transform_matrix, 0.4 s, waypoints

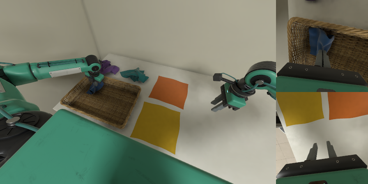R 489 -223 201, 0 11 -99, 100 0 0, 31. L 469 506 78, 0 29 -96, 3 -96 -29, 2. Base. Head 22 52. Camera 124 29 623, 57 23 -79, 38 -93 0
right matrix: -0.002 1.000 0.004 0.489 0.994 0.002 0.109 -0.223 0.109 0.004 -0.994 0.201; gripper: 0.031
left matrix: 0.999 0.033 -0.001 0.469 0.032 -0.956 0.293 0.506 0.008 -0.292 -0.956 0.078; gripper: 0.002
base: 0.000 0.000 0.000
head: 0.385 0.906

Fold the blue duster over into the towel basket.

right matrix: -0.002 1.000 0.003 0.489 0.994 0.001 0.110 -0.223 0.110 0.004 -0.994 0.201
left matrix: 0.999 0.034 0.003 0.469 0.030 -0.905 0.425 0.474 0.017 -0.424 -0.905 0.050; gripper: 0.000
